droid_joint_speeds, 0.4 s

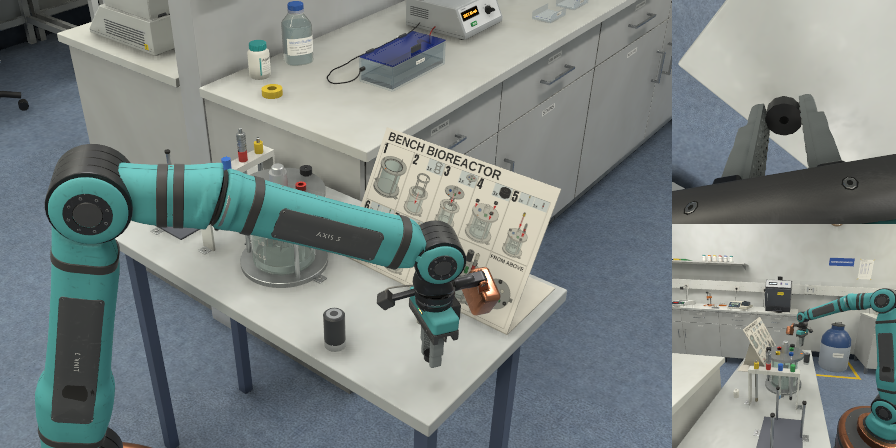R joints 23 8 105 0 67 -10, 662 -254 68, 0 0 -100, 22 97 0, 26. Camera -20 -1125 1072, 41 73 -55, 86 -51 -3

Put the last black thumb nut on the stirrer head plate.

[-0.15, -0.16, -0.19, 0.00, 0.35, -1.03, 1.00]
